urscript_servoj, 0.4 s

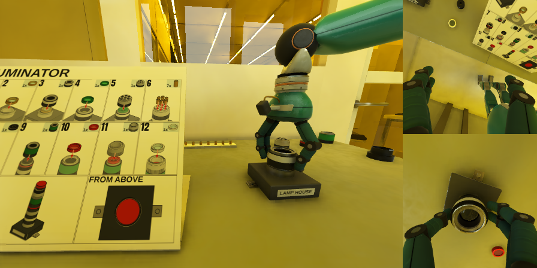R joints 82 94 -69 124 95 -79 48, 386 -329 70, -1 -1 -100, 100 4 -1, 61, tips 0 -40 146, 12 38 147, -12 39 147. L joints 114 105 -60 124 -65 100 -41, 361 329 307, 24 0 -97, 0 -100 0, 126, tips 0 75 145, 12 -74 147, -12 -74 147. Torso joints 449. Base. Camera 191 -38 194, 89 -39 -22, -40 -91 0
servoj([1.4331, 1.6417, -1.2024, 2.1639, 1.6630, -1.3799, 0.8308]) # right
rq_move(131) # right
set_thumb([0.000, -0.040, 0.146]) # right
set_index([0.012, 0.038, 0.147]) # right
set_middle([-0.012, 0.039, 0.147]) # right
servoj([1.9941, 1.8357, -1.0472, 2.1585, -1.1360, 1.7425, -0.7093]) # left
rq_move(0) # left
set_thumb([0.000, 0.075, 0.145]) # left
set_index([0.012, -0.074, 0.147]) # left
set_middle([-0.012, -0.074, 0.147]) # left
set_torso([0.449])
set_base([0.000, 0.000, 0.0000])

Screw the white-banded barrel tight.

servoj([1.3953, 1.6434, -1.1591, 2.1643, 1.6594, -1.3818, -0.0231]) # right
rq_move(130) # right
set_middle([-0.012, 0.040, 0.147]) # right
